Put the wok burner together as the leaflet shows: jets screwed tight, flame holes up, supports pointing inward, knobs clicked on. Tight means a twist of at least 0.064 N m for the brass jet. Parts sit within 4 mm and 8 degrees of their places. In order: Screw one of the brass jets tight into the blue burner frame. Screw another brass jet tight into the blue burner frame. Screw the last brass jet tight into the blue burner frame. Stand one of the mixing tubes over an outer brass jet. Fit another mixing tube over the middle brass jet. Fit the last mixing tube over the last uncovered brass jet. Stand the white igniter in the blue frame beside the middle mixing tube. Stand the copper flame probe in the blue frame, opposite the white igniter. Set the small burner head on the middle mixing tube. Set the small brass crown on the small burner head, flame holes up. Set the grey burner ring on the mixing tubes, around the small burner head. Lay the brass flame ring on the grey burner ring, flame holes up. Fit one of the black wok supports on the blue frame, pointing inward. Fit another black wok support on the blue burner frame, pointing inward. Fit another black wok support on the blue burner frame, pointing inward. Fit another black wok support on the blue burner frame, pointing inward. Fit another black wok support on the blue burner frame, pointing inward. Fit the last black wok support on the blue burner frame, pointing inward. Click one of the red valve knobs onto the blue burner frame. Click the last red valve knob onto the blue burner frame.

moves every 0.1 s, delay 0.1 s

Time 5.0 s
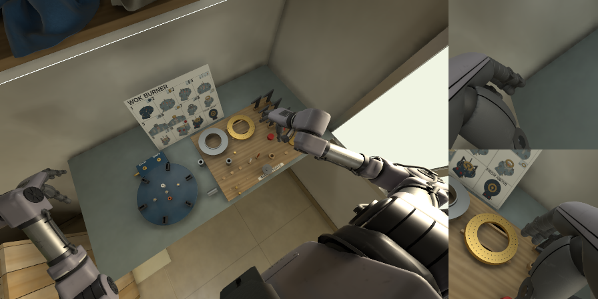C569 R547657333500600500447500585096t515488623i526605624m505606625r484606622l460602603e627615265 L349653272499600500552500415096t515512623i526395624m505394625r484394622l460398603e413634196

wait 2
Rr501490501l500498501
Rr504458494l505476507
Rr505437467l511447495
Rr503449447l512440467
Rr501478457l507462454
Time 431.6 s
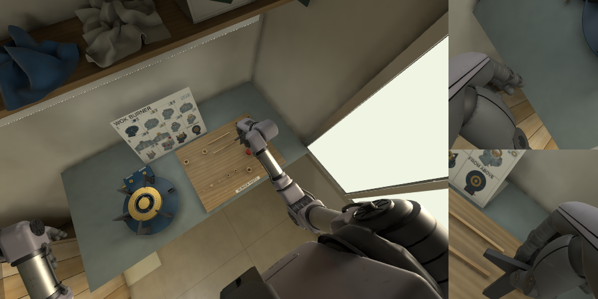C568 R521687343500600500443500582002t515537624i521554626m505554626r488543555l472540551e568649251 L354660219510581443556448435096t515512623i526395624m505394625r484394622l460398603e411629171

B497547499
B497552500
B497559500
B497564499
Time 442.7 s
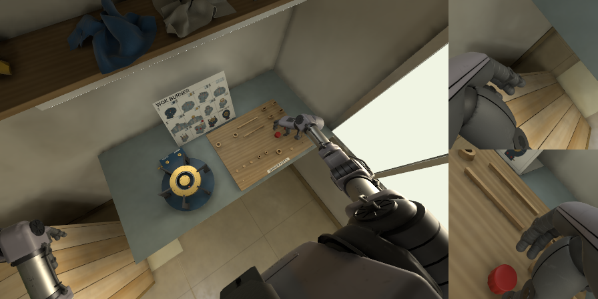C569 R584720361500600500427500568050t515514624i523579626m505579625r489540566l473538559e604634275 L356664217510581443556448435096t515512623i526395624m505394625r484394622l460398603e414633169

hold
R499508499
R498516499
R498521499
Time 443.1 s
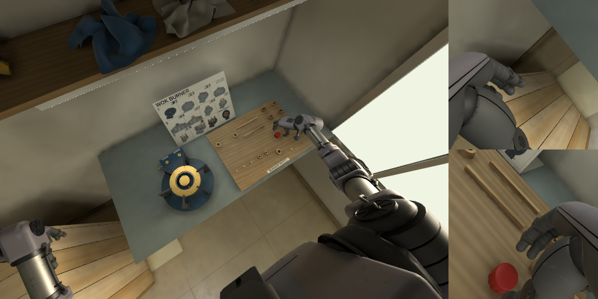C569 R584722361500600500427500568050t515514624i523579626m505579625r489540566l473538559e603635275 L356664217510581443556448435096t515512623i526395624m505394625r484394622l460398603e414633169

R499520500
R500515500
R500509500
R500505499
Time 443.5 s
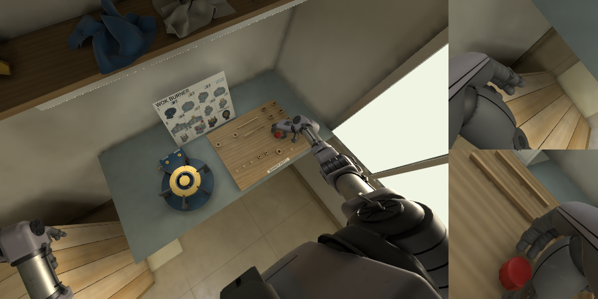C569 R584729361500600500427500568050t515514624i523579626m505579625r489540566l473538559e596636280 L356664217510581443556448435096t515512623i526395624m505394625r484394622l460398603e414633169

hold
R500500500
Rt500503500i500498500m500498500
Rt500506500i500495500m500495500
hold
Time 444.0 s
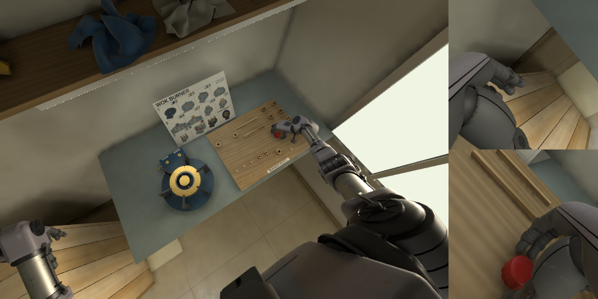C569 R584730361500600500427500568050t515514624i523579626m505579625r489540566l473538559e595636280 L356664217510581443556448435096t515512623i526395624m505394625r484394622l460398603e414633169

Rt500505500i499494500m500495500
Rt500504500i499494500m500495500
Rt500504500i499494500m500495500
Rt500504500i499494500m500495500
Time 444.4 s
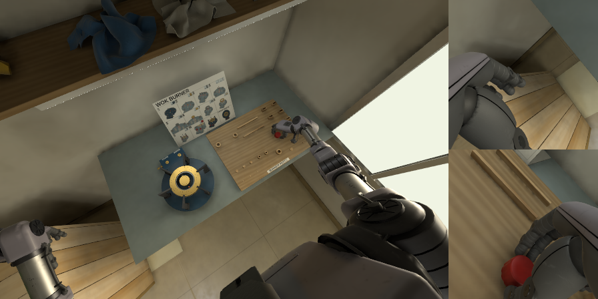C569 R584730361500600500427500568035t515521625i523571626m505572625r489540566l473538559e595636280 L356664217510581443556448435096t515512623i526395624m505394625r484394622l460398603e414633169

Rt500505500i499494500m500495500
Rt501500500i500499500m500495500
Rt501505499i500496499m500499500
Rt501513497i499492498m500496498r500500498l500500499
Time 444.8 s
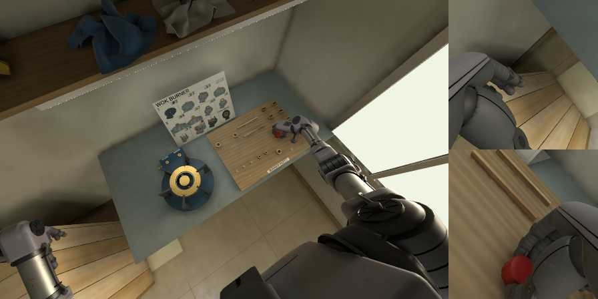C569 R584730361500600500427500568031t515521625i522568626m505567626r489540566l473538559e595636280 L356664217510581443556448435096t515512623i526395624m505394625r484394622l460398603e414633169

Rt501519495i499490497m500495497r500500497l500500497
Rt501517496m500494498
Ri499490497m500494498r500500497
Rr500500497l500500498
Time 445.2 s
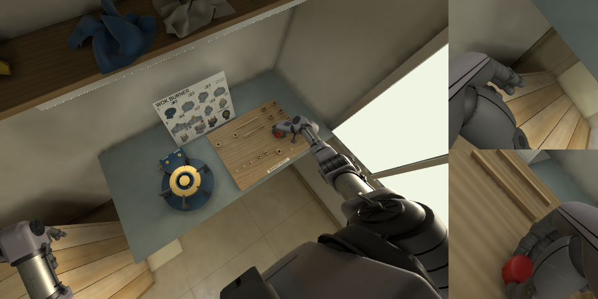C569 R584730361500600500427500568028t514524624i522567626m505567625r489540563l473538557e595636280 L356664217510581443556448435096t515512623i526395624m505394625r484394622l460398603e414633169

Rl500500498
Rr500500497l500500498
Rl500501498
hold
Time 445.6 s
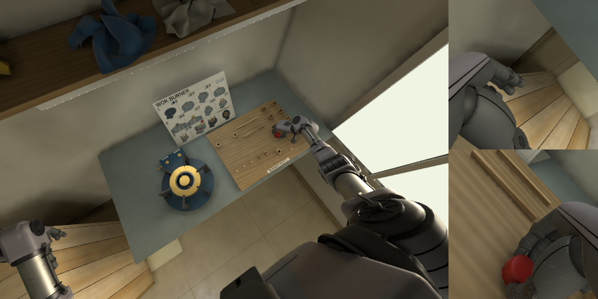C569 R584730361500600500427500568028t514524624i522567626m505567625r489540560l473538555e595636280 L356664217510581443556448435096t515512623i526395624m505394625r484394622l460398603e414633169

Rr500501498l500501498
hold
hold
R499494500t502516496r500501499l500501499
R497487500
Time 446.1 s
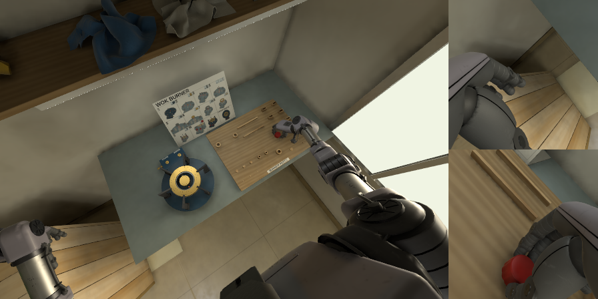C569 R584730361500600500427500568028t514524624i522567626m505567625r488541557l473539552e595636280 L356664217510581443556448435096t515512623i526395624m505394625r484394622l460398603e414633169

R488481498500497500500
R476477497500495500500
R463473496500492500500
R455471495500490500500t503517496m500493498r500501499
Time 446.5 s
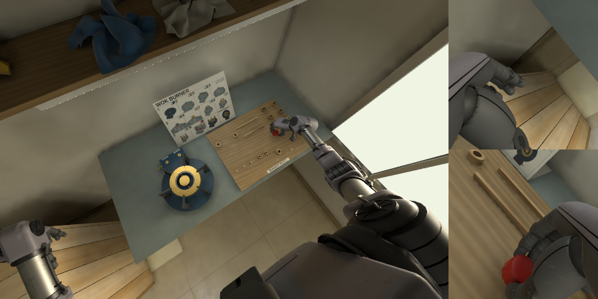C569 R575720360500600500423500563028t514524624i522567626m505567625r488542556l472540551e601637273 L356664217510581443556448435096t515512623i526395624m505394625r484394622l460398603e414633169

R450469494500489501500
R450469494500490501500t503518495i499489497
R450469494499489500500t502521495i499488497m500492497
R450469495499489500500t502523494i499487497m500491497
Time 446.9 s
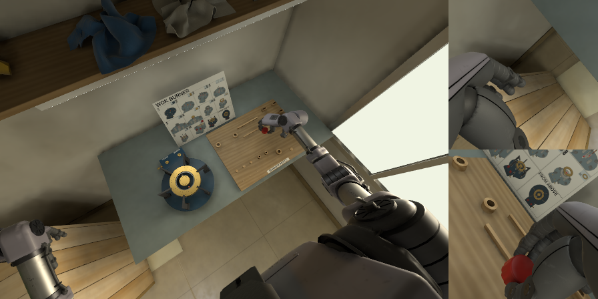C569 R556708358500600501415500552028t515524624i522567626m505567625r488543555l472540551e598639271 L357664217510581443556448435096t515512623i526395624m505394625r484394622l460398603e414633169

R450469495500489501500
R450469494500489501500t502519495i499488497m500492497l500501499
R450469495500489500500t502515496i499489497m500494498
R450469495499489500500t502518495m500493497
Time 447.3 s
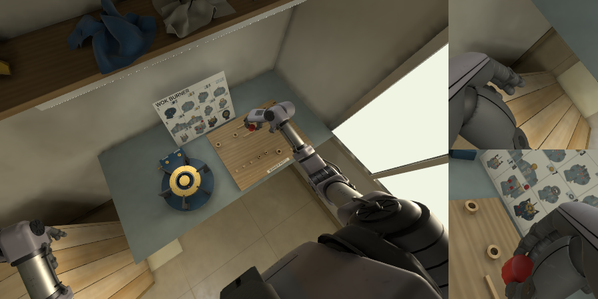C569 R536696355500600501408500538028t515524624i522567626m505567625r488543555l472540551e588643272 L356664217510581443556448435096t515512623i526395624m505394625r484394622l460398603e414633169

R449468495499489500500t502516496m500494498
R451469494500490500500
R455472495500490500500t502518496m500493498
R461476495499491500500t501516496m500494498
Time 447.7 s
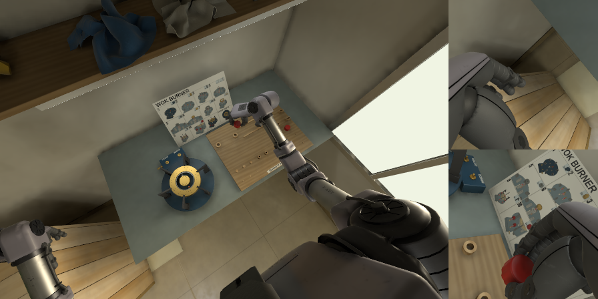C569 R515682353500600501403500524028t515524624i522567626m505567625r488543555l472541550e571645275 L356664217510581443556448435096t515512623i526395624m505394625r484394622l460398603e414633169

R468480497499493500500
R475484497500495500500i499490497
R486492498t502516496
hold
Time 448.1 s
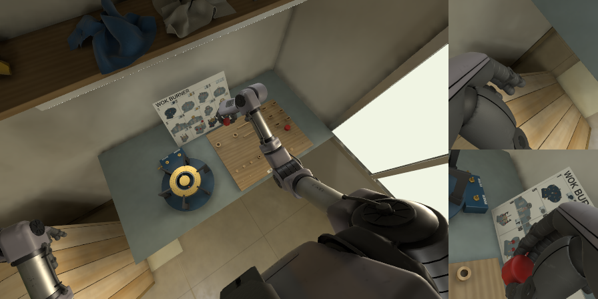C569 R503675351500600500401500514028t514524624i522567626m505567625r488543555l472541550e558643278 L356664217510581443556448435096t515512623i526395624m505394625r484394622l460398603e414633169

R500500500
hold
B500501501
B500501508
B500502522
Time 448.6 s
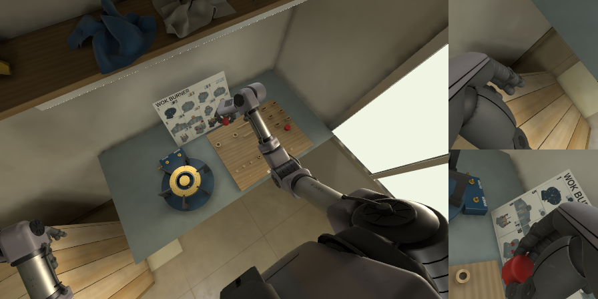C569 R502674351500600500401500514028t514524624i522567626m505567625r488543555l472541550e555643278 L356664217510581443556448435096t515512623i526395624m505394625r484394622l460398603e414633168

B501503539
B501505554
B502506565
B502507570
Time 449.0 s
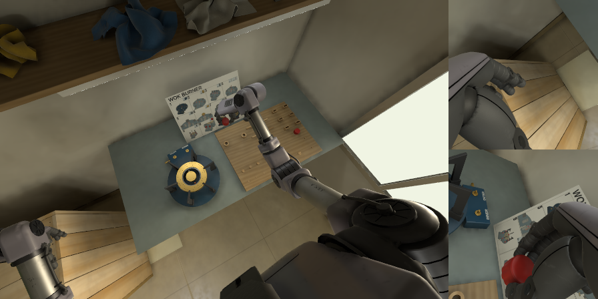C569 R496670354500600500401500511028t514524624i522567626m505567625r488543555l472541550e552639283 L355660215512582443558448437096t515512623i526395624m505394625r484394622l460398603e414628168

B502507573
B501507570
R501500500 B501506565
B501505554
